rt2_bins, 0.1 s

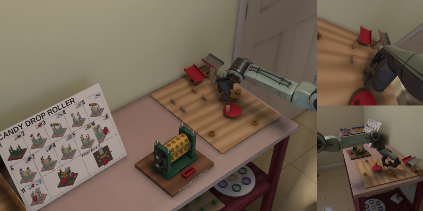R 666 -37 35, 0 0 -100, 77 -64 0, 11, tips 22 35 129, 23 78 131, 8 53 89, -13 48 80. Base. Camera -197 1321 1358, 51 -56 -66, -74 -67 0

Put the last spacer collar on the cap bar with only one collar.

0 128 129 125 128 128 128 230 128 128 128 128 128 128 128 128 128 128 128 128 128 128 128
